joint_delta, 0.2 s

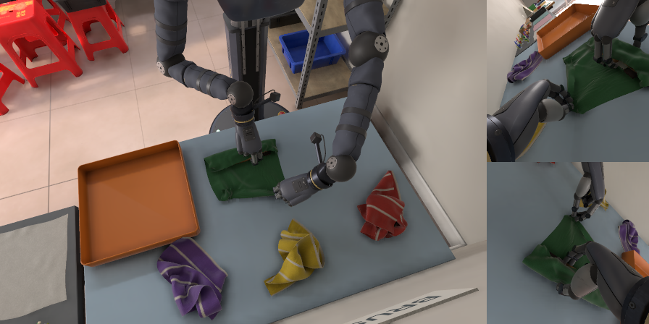R joints -4 17 -29 118 -3 -83 34, 389 -130 21, -16 -1 -99, 99 0 -16, 47, tips 15 15 124, 24 77 125, 7 76 125, -10 43 56, -22 42 51. L joints 59 -2 -78 33 102 -59 -68, 561 -71 21, -13 0 -99, -1 100 0, 0, tips 19 -53 122, 23 -69 125, 6 -55 124, -10 -43 56, -22 -42 50. Torso joints 765. Base. Camera 829 -262 847, -44 10 -89, 28 96 -3

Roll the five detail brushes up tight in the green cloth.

R519490507486523468493485t501513498i500494499m499494499r500500500l501499500 L500499500498500500499500t497493497i500503499m500505497r500500500l501501501 B500500500
